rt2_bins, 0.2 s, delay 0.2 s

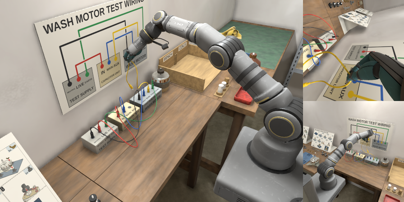R 691 -55 305, 55 -8 -83, 16 99 1, 0, tips 11 34 106, 15 41 105, 3 40 106. Base. Camera 109 621 742, 46 -66 -60, -83 -56 0

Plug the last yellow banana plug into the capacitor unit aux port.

0 128 128 128 128 128 128 255 128 128 128 128 128 128 128 128 128 128 128 128
